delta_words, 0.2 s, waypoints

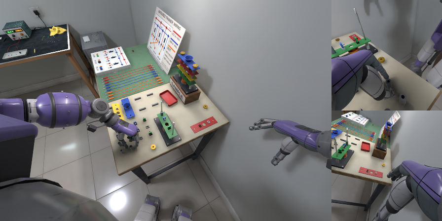R 322 404 154, -17 99 -3, -16 0 99, 96, tips 15 -12 123, 21 106 124, 4 106 125, -13 107 122. L -162 581 209, 2 91 -42, -100 0 -5, 14, tips 15 -26 125, 15 -67 126, 6 -44 74, -10 -40 66. Base. Camera 606, 0 82 58, 100 0 0

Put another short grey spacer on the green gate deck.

R right 0t500500500i500500500r500500500 L right 1 up 2 away 1 cw 1 close 9t500494500i500506500m500500500r500500500 B500500500
